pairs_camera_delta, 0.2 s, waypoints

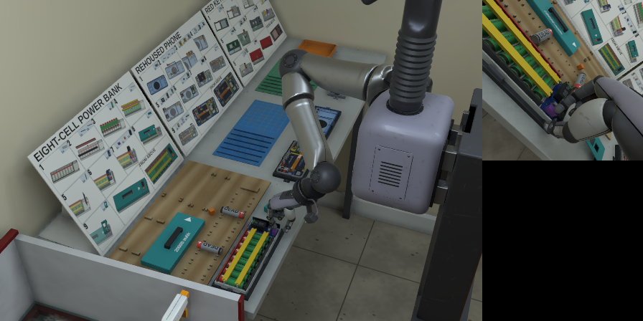R 95 161 1470, 1 79 61, -91 -24 32, 7, tips 12 26 105, 13 54 106, 6 36 63, -8 34 55. Base. Camera 1065, -1 -79 -61

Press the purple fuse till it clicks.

position x=+1 y=+8 z=+6 rotation rx=-0.1 ry=+0.2 rz=-0.3 thumb thumb_x=+0 thumb_y=-1 thumb_z=+0 index index_x=+0 index_y=+0 index_z=+0 middle middle_x=+0 middle_y=+0 middle_z=+0 ring ring_x=+0 ring_y=+0 ring_z=+0 | base forward=+1 left=+0 turn_left=+0.0
